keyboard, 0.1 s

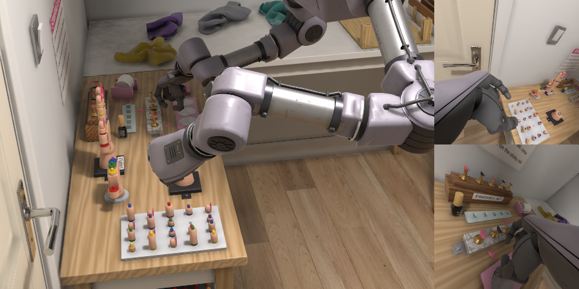R -175 900 1908, 0 100 0, -67 0 75, 11, tips 15 28 108, 22 65 110, 5 44 74, -11 40 66, -27 38 59. L -101 639 1139, 8 69 72, 99 -16 4, 24, tips 15 -20 125, 23 -73 125, 5 -43 74, -11 -40 66, -27 -38 59. Base. Camera 949, -2 47 88, 100 5 0

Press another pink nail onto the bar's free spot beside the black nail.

R> d1 f6 e9 L> x1
